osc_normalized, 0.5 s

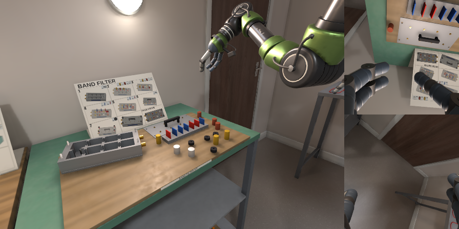R 394 -222 236, 67 -7 -74, 63 -48 62, 126, tips 0 -75 146, 12 74 147, -12 74 147. L 583 305 304, 49 21 -85, -39 92 0, 36, tips 0 27 145, 12 -26 146, -12 -26 146. Base. Camera -124 664 404, 89 -23 -38, -27 -96 -6

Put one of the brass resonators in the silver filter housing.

[0.000, 0.003, 0.001, 0.000, 0.000, 0.000, -1.00, 0.000, 0.000, 0.000, 0.000, 0.000, 0.000, 0.000, 0.000, 0.000, 0.000, 0.004, -0.001, 0.000, 0.000, 0.000, 0.42, 0.000, 0.000, 0.000, 0.000, 0.000, 0.000, 0.000, 0.000, 0.000, -0.040, 0.483, 0.059]
